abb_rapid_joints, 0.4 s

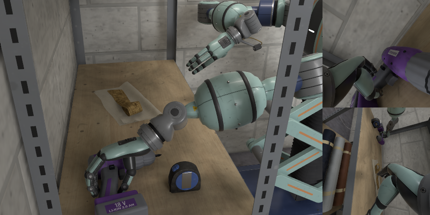R joints 88 29 -84 135 37 -103 37, 472 -69 107, 48 -47 -74, 71 71 1, 96, tips 15 -20 119, 21 109 123, 4 113 121, -12 114 118. L joints 94 32 -120 40 70 -24 28, 828 445 32, 31 35 -89, -95 6 -30, 36, tips 14 -19 124, 21 -69 125, 4 -71 125, -12 -74 122. Torso joints 121. Camera 803 1014 534, -15 -87 -47, -99 16 0
T_ROB_R: MoveAbsJ [87.7,28.9,-83.8,134.8,36.8,-103.1,36.8], vmax, fine, tool0;
T_ROB_R: g_MoveTo 96.0;
T_ROB_R: Set_thumb [14.6,-19.5,118.9];
T_ROB_R: Set_index [20.5,109.3,122.7];
T_ROB_R: Set_middle [4.3,113.4,121.2];
T_ROB_R: Set_ring [-12.1,114.4,117.6];
T_ROB_L: MoveAbsJ [94.4,32.0,-120.4,39.5,70.5,-24.3,27.8], vmax, fine, tool0;
T_ROB_L: g_MoveTo 36.4;
T_ROB_L: Set_thumb [14.0,-18.6,123.8];
T_ROB_L: Set_index [21.1,-68.7,125.3];
T_ROB_L: Set_middle [4.1,-71.2,125.0];
T_ROB_L: Set_ring [-12.2,-73.7,121.8];
Set_torso [121.2];

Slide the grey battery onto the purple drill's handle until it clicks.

T_ROB_R: g_MoveTo 95.5;
T_ROB_R: Set_thumb [14.8,-19.6,118.9];
T_ROB_R: Set_index [21.0,112.7,119.9];
T_ROB_R: Set_middle [4.3,114.3,121.6];
T_ROB_R: Set_ring [-12.0,114.4,117.6];
T_ROB_L: MoveAbsJ [94.1,32.0,-120.4,39.2,70.0,-23.5,28.4], vmax, fine, tool0;
T_ROB_L: g_MoveTo 39.0;
T_ROB_L: Set_thumb [13.9,-18.0,123.7];
T_ROB_L: Set_index [21.2,-70.8,125.5];
T_ROB_L: Set_middle [4.1,-72.2,125.0];
T_ROB_L: Set_ring [-12.2,-74.7,121.8];
